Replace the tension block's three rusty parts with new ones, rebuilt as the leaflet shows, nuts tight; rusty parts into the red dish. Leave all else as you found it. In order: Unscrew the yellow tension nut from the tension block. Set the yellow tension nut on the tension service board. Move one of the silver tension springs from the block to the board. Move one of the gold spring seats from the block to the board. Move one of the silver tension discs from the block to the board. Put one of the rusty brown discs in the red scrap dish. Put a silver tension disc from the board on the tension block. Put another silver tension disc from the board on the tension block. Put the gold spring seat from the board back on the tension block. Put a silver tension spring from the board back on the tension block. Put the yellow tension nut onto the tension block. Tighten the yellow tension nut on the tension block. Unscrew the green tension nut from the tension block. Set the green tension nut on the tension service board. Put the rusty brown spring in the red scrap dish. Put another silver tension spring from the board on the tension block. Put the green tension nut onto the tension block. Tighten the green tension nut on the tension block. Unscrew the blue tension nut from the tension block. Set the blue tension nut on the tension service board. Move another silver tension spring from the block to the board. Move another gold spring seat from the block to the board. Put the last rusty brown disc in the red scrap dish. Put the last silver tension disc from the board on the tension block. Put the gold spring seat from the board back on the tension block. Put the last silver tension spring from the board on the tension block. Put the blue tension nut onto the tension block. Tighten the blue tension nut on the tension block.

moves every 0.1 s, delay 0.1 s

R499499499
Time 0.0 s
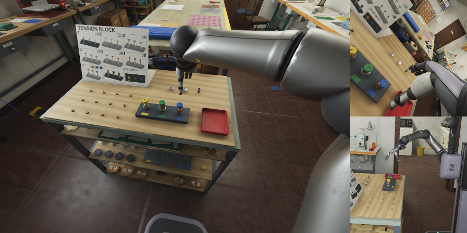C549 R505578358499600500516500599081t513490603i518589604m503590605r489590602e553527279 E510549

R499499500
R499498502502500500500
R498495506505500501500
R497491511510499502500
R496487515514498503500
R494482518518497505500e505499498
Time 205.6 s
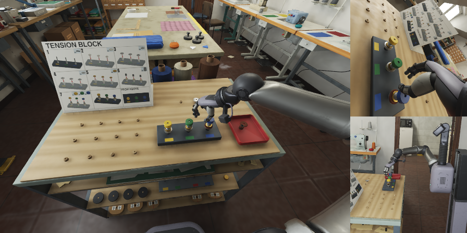C547 R526597339500600500426500568029t518523604i520565605m505564605r492534555e598555272 E493547

R512501519t496489501
R500501523t494492500e492496514
R489500522t493498500e487491518
R479500513t492504500
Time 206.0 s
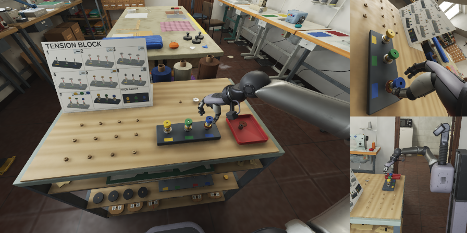C547 R529598345500600500426500568046t517506605i520565605m505564605r492534555e595554275 E493547

R474499501t496508500
R478499488t500509500
R487499478t505506500
R500500475t507501500
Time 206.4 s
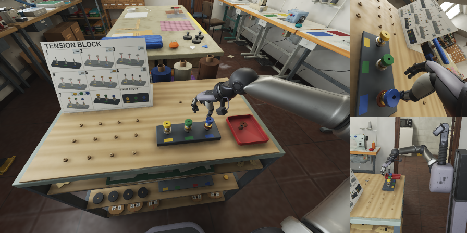C547 R523598345501600500426501567035t507517604i520565605m505564605r492534555e593551277 E493547

R512500477
R522501485t502495501
R527502493t499494501
R521502498t498495501
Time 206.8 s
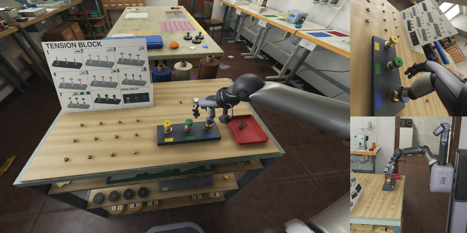C547 R527598339500600500426500568036t515516604i520565605m505564605r492534555e598556271 E493547

hold
Rt499499500
Rt499505499i500496500m500496500
Rt499506499i500490500m500491500
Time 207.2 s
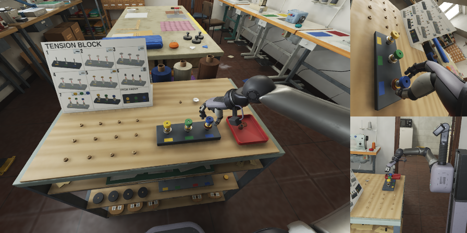C547 R531598338500600500426500568039t513513605i520565605m505564605r492534555e599558270 E493547

Rt499505500i500495500m500496500
Rt500504500i500495500m500496500
Rt500503500i500497500m500497500
Rt500504500
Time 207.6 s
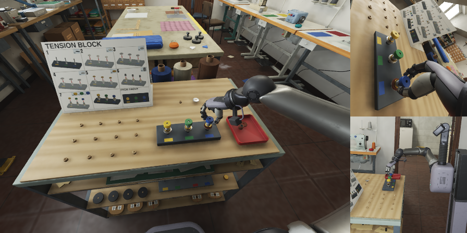C547 R531598338500600500426500568024t513520604i520556605m505556605r492534555e600558270 E493547

Rt500504500
Rt500503499
Rt501508498i499496499m500497499r500500498
Rt501513496i499493498m500494497
Rt501513497r500500497
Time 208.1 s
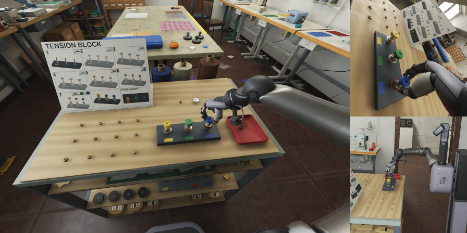C547 R531598338500600500426500568022t513521604i520555605m505556605r492534554e599558270 E493547

Rt501511498m500494498
Rt500508499i499495499m500495499r500500498
Rr500500498
Rt500509498r500500498
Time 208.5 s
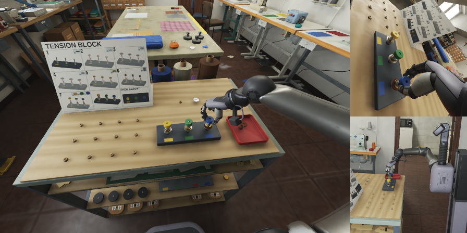C547 R531598338500600500426500568022t513521604i520555605m505556605r492534551e600558270 E493547

Rr500500498
hold
R500499500500489500500r500500498
R500500500500468500500
R500499500500460501500
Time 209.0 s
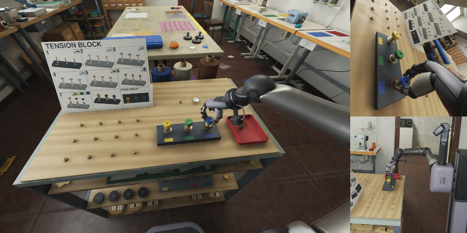C547 R531598338501600500414501552021t513522604i520555605m505556605r492534548e599558271 E493547

R500498500501469502500t501510498m500494498r500501499
R499496500t501512497i499493498
R499493500t501513496m500493497
R499491500t500511497i499494498m500494498r500501499
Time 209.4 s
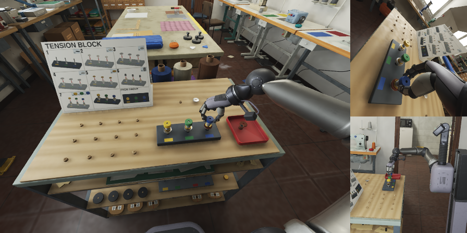C547 R531597338499600501406499534021t513522604i520555605m505556605r492535548e598558273 E493547

R499489500t500509498i499495499m500495498
R497488503
R493489509500501499500
R488492520499502498500
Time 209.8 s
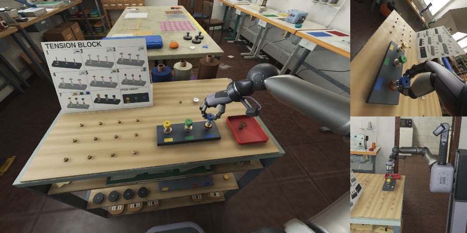C547 R530594340499600501406499534021t513521604i520555605m505555605r492536547e596556274 E493547

R481498533499503499500e477486528
R475505543500503500500
R471511549500503500500t501511497
R470515552501503500500t501512497i500494498m500494498
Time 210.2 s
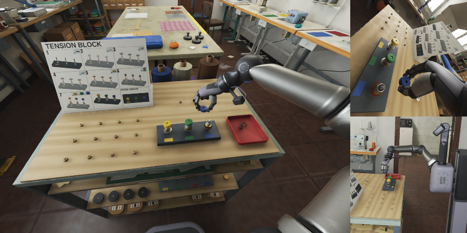C547 R523594353500600499407500537021t513521604i520555605m505555605r492536547e587551285 E493547

R470517553501504500500t501514497
R470520552501504501500m500493498
R471521550501504501500i499494498
R473522547501504501500
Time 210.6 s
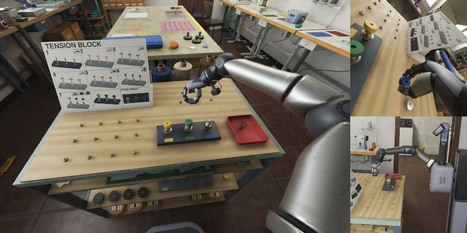C547 R513601370499600499409500541021t513522605i521554605m506556605r492536547e572553299 E493547

R477522541502504500500t501512497i499495499
R481521533502504500500t501511497m499494498
R485519525502504500500t501510497i499496499
R490517517501503500500t501509498m499495498
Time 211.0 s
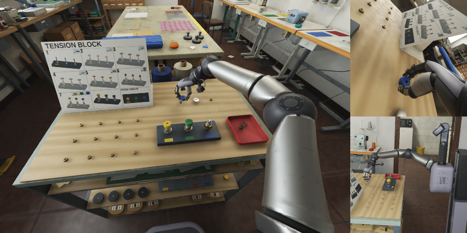C547 R506609384499600500411499545021t513521604i520555605m505556605r492536547e559559307 E493547

R494513509501503500500m500495498
R497509503t501507498i499497499m500496498
Rt501508498i499496499
Rt501509498
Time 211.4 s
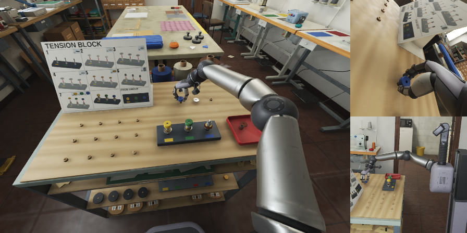C547 R505612385499600501412498547022t513521604i520555605m505555605r492536547e556561308 E493547

hold
Rm500495499
hold
hold
hold
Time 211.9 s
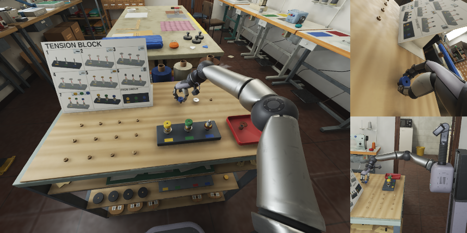C547 R505612385499600501412498547021t513521604i520555605m505555605r492536547e556561308 E493547

hold
R500498498
hold
hold
R499499499
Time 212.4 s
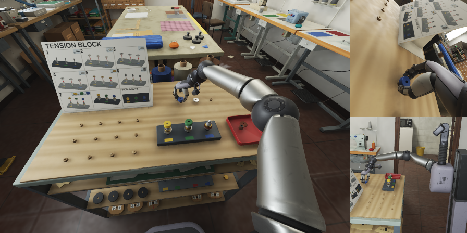C547 R505612385499600501412498547021t513521604i520555605m505555605r492536547e556561308 E493547

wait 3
R498500499
R498501499
R498502499
R499502499
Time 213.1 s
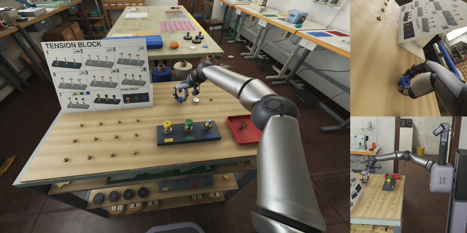C547 R505613385499600501412498547021t513521604i520555605m505555605r492536547e556561308 E493547

R499503499
hold
hold
hold
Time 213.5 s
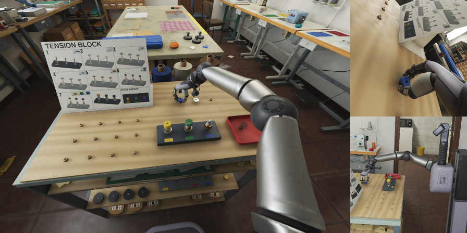C547 R505614385499600501412498547021t513521604i520555605m505555605r492536547e556562309 E493547

hold
R500500499
R500501499t501507498i500497499m500496498
Rt500502500i500499500m500499500
Rt500499500i500501500m500501500
Rt500498500i500502500m500502500
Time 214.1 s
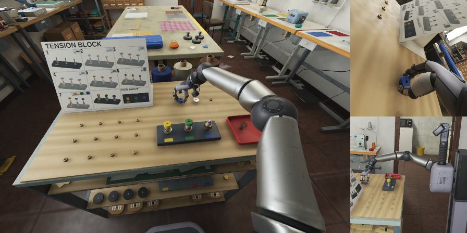C547 R505614385499600501412498547024t513519604i520556605m505557606r492536547e556562309 E493547

Rt500497500i500504500m500504500
Rt500496500i500505500m500505500
Rt500494500i500508500m500507500r500499504
Rt500496500
Rr500499504
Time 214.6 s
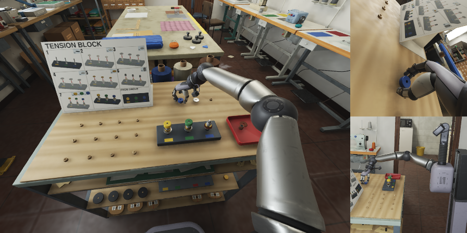C547 R505614385499600501412498547036t513514604i520563605m505563605r492535550e556562309 E493547

Rr500499505
hold
hold
R499494499500499500500r500500502
